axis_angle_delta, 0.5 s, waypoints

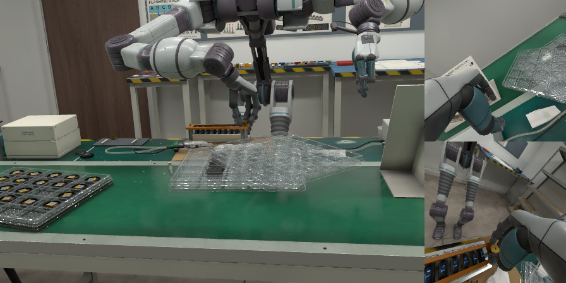R 500 80 88, 1 0 -100, -84 55 0, 20, tips 22 38 153, 34 78 155, 9 79 155. L 580 480 208, 1 0 -100, -98 -17 -1, 30, tips 22 -23 153, 22 -93 155, 9 -54 92. Base. Camera 1962 519 441, -90 -35 -27, -34 94 -6

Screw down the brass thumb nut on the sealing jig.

right position: 0.0 0.0 0.0; rotation: 0.01 0.00 -1.00 21.1; gripper: 1.4; thumb: 0.0 0.3 -0.1; index: -0.1 -0.3 -0.1; middle: 0.0 -0.4 -0.1
left position: 0.0 0.1 0.0; gripper: 3.0; thumb: 0.0 0.0 0.0; index: 0.0 0.0 0.0; middle: 0.0 0.0 0.0
